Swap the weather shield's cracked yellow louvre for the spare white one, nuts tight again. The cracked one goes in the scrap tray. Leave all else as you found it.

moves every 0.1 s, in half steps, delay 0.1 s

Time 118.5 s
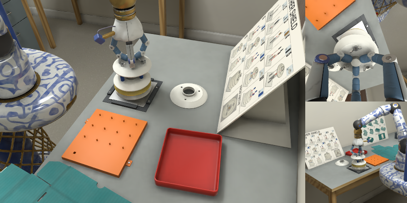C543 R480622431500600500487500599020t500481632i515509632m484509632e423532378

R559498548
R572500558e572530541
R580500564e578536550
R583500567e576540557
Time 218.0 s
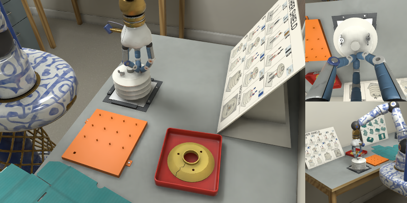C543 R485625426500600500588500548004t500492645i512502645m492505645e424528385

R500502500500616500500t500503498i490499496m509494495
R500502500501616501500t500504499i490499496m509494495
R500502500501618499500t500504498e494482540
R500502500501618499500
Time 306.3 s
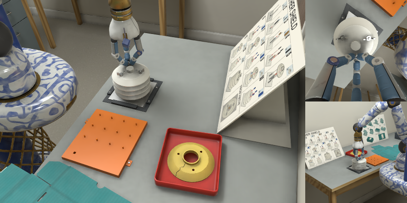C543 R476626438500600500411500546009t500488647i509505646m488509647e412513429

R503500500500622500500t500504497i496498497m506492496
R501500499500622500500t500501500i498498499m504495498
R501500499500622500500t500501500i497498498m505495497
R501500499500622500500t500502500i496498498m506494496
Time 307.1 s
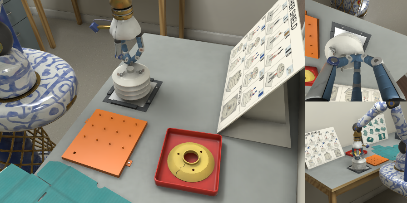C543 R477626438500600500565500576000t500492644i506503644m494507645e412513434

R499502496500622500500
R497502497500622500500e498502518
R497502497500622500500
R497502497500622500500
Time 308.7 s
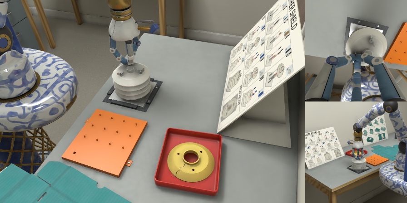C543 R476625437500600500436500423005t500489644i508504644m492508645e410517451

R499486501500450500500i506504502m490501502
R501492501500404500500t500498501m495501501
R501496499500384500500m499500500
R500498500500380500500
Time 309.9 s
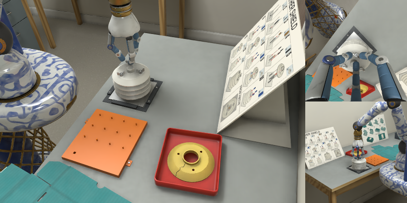C543 R476623438500600500600500498021t500481647i515509647m484509647e410513437

R499498499500378500500
R500500500499380501500
R501500501499380501500
R501500501500380500500
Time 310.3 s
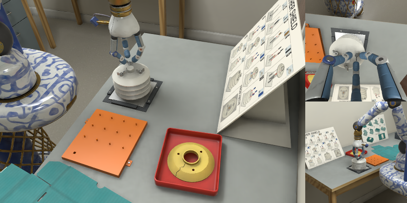C543 R476623437500600500564500577021t500481647i515509647m484509647e410512434

R500498500500380500500
R500498500500380500500
R500500500499378501500e501500499
R500500500499378501500
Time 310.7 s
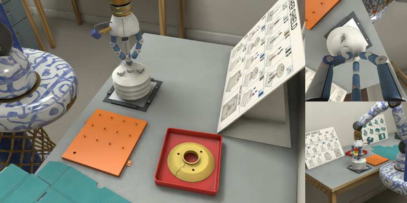C543 R476623438500600500480500598021t500481647i515509647m484509647e410512431

R500500500500380500500
R500500500500380500500
R500500500500380500500
R501500501500386500500
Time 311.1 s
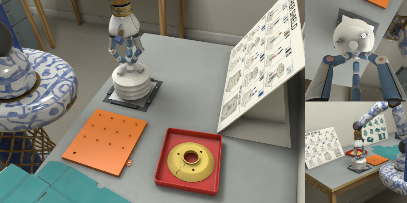C543 R476623438500600500411500546021t500481647i515509647m484509647e411512430

R500498500500424500500
R500498500500464500500
R500500500500488500500
hold
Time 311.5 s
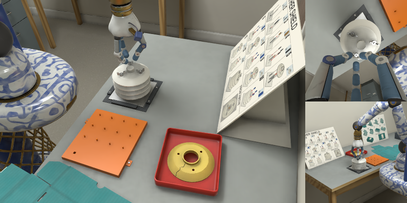C543 R476623438500600500400500500021t500481647i515509647m484509647e411512429

hold
hold
R500510500500488500500e510502476
R500518500500478500500t500504500i498499500m503498500e519504459
R501514499t500506500i496497500m505497500e514504469
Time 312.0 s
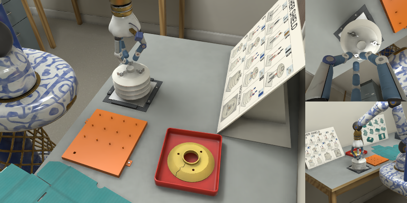C543 R476624438500600500400500496021t500481647i515509647m484509647e412512427

R499506501t500506500
R499502501t500500499i496497500m505497500
R499502499500510500500t500499499i495498500m505497500
R500500497500552500500i495498500m505497500
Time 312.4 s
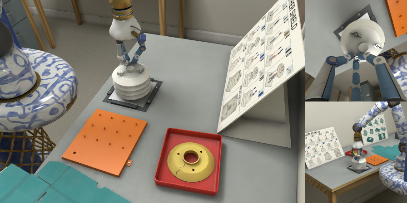C543 R476626438500600500401500490012t500485647i512506647m489506647e414513423

R501500499501596499500t500504499i498499499m503499498
R501500499501618499500t500508497i494497496m506497496
R501500499500620500500t500511495i490494493m509495493
R500500497500622500500t500510495i489493493m510494493
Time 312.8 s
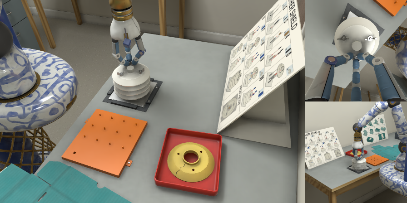C543 R477626438500600500412500547009t500485647i510506647m491505647e413513424

R499502499500622500500t500508496i492495495m508496495
R499502499500622500500t500507497i491495495m508497496
R499502499500622500500
R499502499500622500500
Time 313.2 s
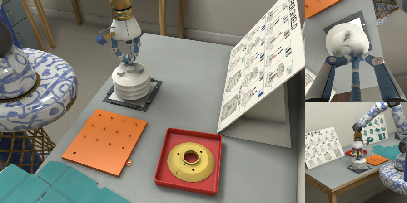C543 R477626437500600500482500598003t500488645i508505645m493502644e413513426

R499502499500620500500
R499502499500620500500
R497502500501622499500
R499502501500622500500
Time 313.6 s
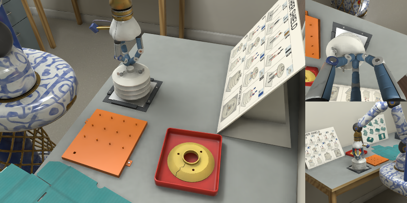C543 R476626437500600500565500576002t500489645i509505645m494502645e413513428

R499502501500620500500
R499502501500622500500
R499502501500622500500e497500517
R500502500500622500500
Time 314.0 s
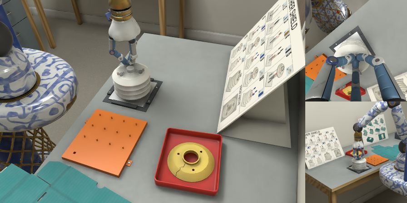C543 R476626437500600500600500496002t500489645i509505645m494502645e412513430

R500502503500622500500
R500502503500622500500
R501502501500620500500
R501502501500620500500
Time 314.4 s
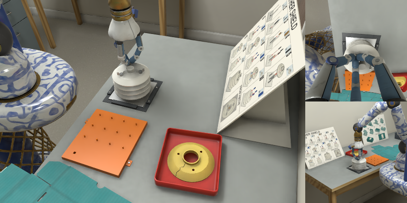C543 R476626437500600500559500419002t500489645i509504645m494502645e412513433

R501502501500622500500
R501502501500622500500
R503502500500612500500t500505497
R501500499500572500500t500502499i495498497m504500498
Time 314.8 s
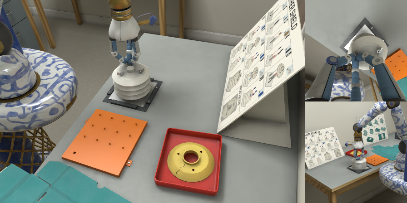C543 R476626438500600500473500404002t500489645i509504645m494502644e412513435

R501498499t500497501i502502500m496504501
R500492500500504500500t500493501i507505501m491507502
R500486500500492500500t500493501i508505501m490508502
R500486500500452500500t500494501m492506502
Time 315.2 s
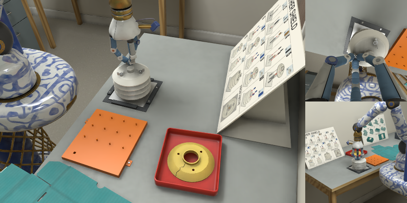C543 R476625438500600500444500417009t500486646i510506645m490504645e411513436

R500490500500408500500t500498501i502501501m497502501
R500496500500388500500
R500498500500384500500t500501500
R500500500500384500500
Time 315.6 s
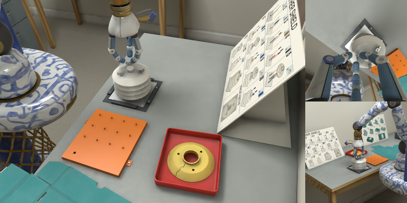C543 R476623438500600500497500400022t500481647i516509647m484509647e410512434

R501500499500384500500
R500500500500384500500
R500498500500382500500e500500497
R499498499500382500500
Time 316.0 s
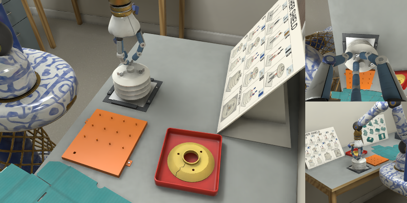C543 R476623438500600500574500432021t500481647i516509647m484509647e410512431

R500500500499384501500
R501500499499384501500
R500500500500384500500
R500500500500384500500
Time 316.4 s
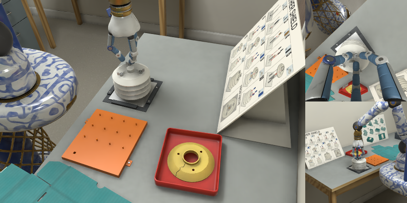C543 R476623438500600500599500512021t500481647i516509647m484509647e411512430

R499500499500384500500
R500500500499384501500
R500500500499384501500
R500500500500384500500
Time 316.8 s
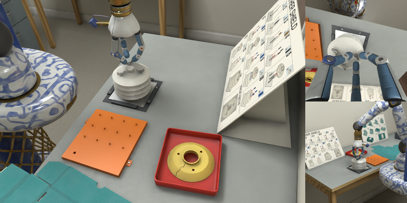C543 R476623438500600500555500583021t500481647i516509647m484509647e411512428

R500500500500384500500
R500500500500384500500
R500500500500390500500
R500500500500426500500
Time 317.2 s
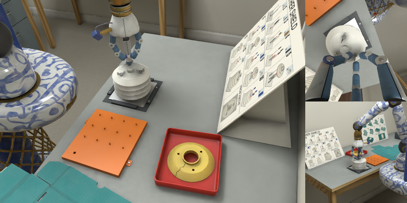C543 R476623438500600500473500596021t500481647i516509647m484509647e411512426

R499498501500464500500
hold
R500500500500498500500
hold
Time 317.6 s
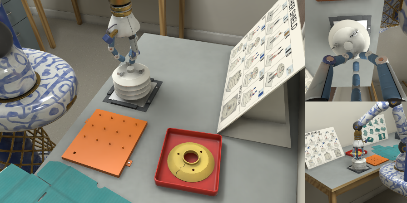C543 R476623438500600500441500581021t500481647i516509647m484509647e411512426

hold
R499508499500522500500
R499518499500538500500t500504500i497499500m503498500
R500516500500530500500t500506500i495497500m505497500
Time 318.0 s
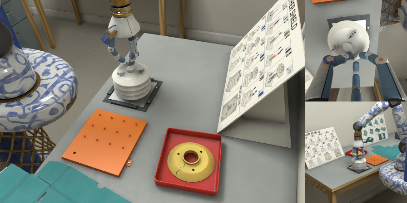C543 R476624438500600500449500586021t500481647i516509647m484509647e412512426

R501508499t500505500m505497500
R501502499500504500500t500506500i495497500m505497500
R500500500500510500500t500506500i495497500m500500499
R500500500500548500500t500501499i499499499m502498498
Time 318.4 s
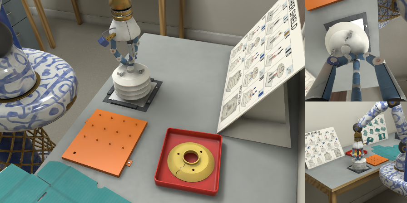C543 R476626438500600500459500591010t500488647i511506647m488508648e413513426

R500500500500588500500t500504497i496497497m507495496
R503500500500610500500t500506496i493496495m509492495e499500516
R501500499500614500500
R501500499500614500500i495497497m505493497
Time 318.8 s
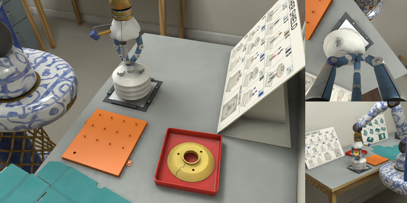C543 R476626438500600500522500598004t500490646i507505645m492508646e413513428

R500502497500612500500m505494497
R500502497500612500500i496497498m505493496
R500502497500614500500t500503499i495497497m506493496
R500502497501614499500i494496497m507492495
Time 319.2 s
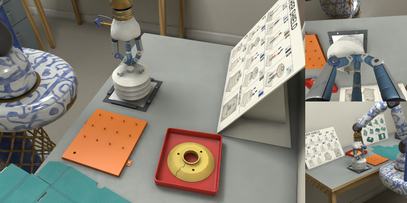C543 R477626438500600500587500549000t500493644i506504644m493508646e413513430

R497502497501614499500t500505498i493496496m508492494
R497502497500614500500
R499502499500612500500
R499502499500612500500
